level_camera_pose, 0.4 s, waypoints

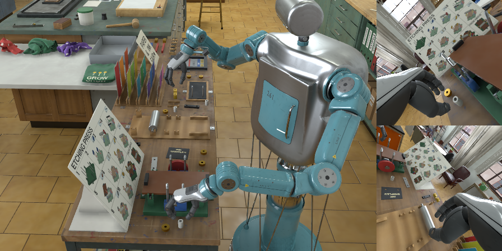R -50 739 1533, 0 100 0, -88 0 -47, 27, tips 14 26 124, 21 68 125, 4 68 125. L -21 888 882, -17 99 0, 98 17 -4, 30, tips 15 -24 125, 24 -69 125, 6 -70 126. Base. Camera 949, 0 53 85, 100 0 0
R487685633500600500412500453027t500500500i500500500m500500500 L495722471483599500598517496030t500500500i500500500m500500500 B500500500

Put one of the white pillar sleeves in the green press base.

L495729474483599500598517496028t500498500i500501500m500501500
